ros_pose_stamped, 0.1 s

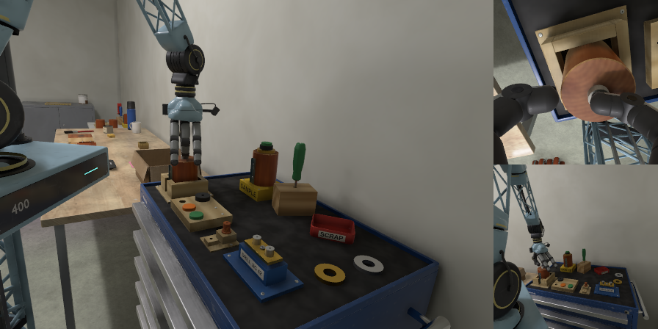R 334 380 115, 1 -1 -100, 28 -96 1, 29, tips 0 -29 158, 30 125 156, 0 24 154, -30 125 157. Camera 556 -479 339, -3 96 -27, 100 5 7
pose: {position: {x: 0.3343, y: 0.3796, z: 0.1145}, orientation: {x: 0.990, y: 0.139, z: 0.003, w: 0.005}}
gripper: {position: 0.0292}
thumb: {thumb_x: 0.0000, thumb_y: -0.0288, thumb_z: 0.1575}
index: {index_x: 0.0303, index_y: 0.1252, index_z: 0.1563}
middle: {middle_x: 0.0000, middle_y: 0.0238, middle_z: 0.1539}
ring: {ring_x: -0.0303, ring_y: 0.1247, ring_z: 0.1570}

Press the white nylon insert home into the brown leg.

pose: {position: {x: 0.3337, y: 0.3809, z: 0.0994}, orientation: {x: 0.990, y: 0.139, z: -0.002, w: 0.001}}
gripper: {position: 0.0322}
thumb: {thumb_x: 0.0000, thumb_y: -0.0289, thumb_z: 0.1575}
index: {index_x: 0.0303, index_y: 0.1247, index_z: 0.1559}
middle: {middle_x: 0.0000, middle_y: 0.0257, middle_z: 0.1589}
ring: {ring_x: -0.0303, ring_y: 0.1254, ring_z: 0.1567}
